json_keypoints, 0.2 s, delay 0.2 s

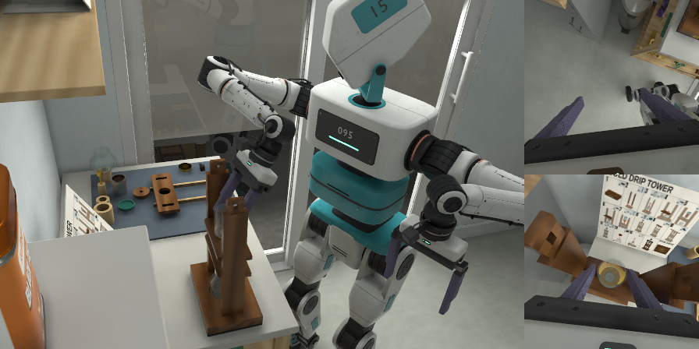R 503 -76 293, 51 -15 -85, -28 -96 0, 72. L 329 369 267, 0 0 -100, 0 -100 0, 128. Base. Camera 1129 647 1042, -60 -58 -54, -72 69 5
{"right": {"points": [441.5, -58.6, 395.0, 515.7, -32.0, 293.4, 490.2, -120.4, 293.4]}, "left": {"points": [329.2, 369.3, 386.9, 329.1, 295.3, 266.9, 329.1, 443.3, 266.9]}, "base": [0.0, 0.0, 0.000]}

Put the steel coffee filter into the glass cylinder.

{"right": {"points": [437.0, -57.3, 426.5, 511.1, -30.7, 324.9, 485.6, -119.1, 324.8]}, "left": {"points": [329.2, 369.3, 386.9, 329.1, 295.3, 266.9, 329.2, 443.3, 266.9]}}
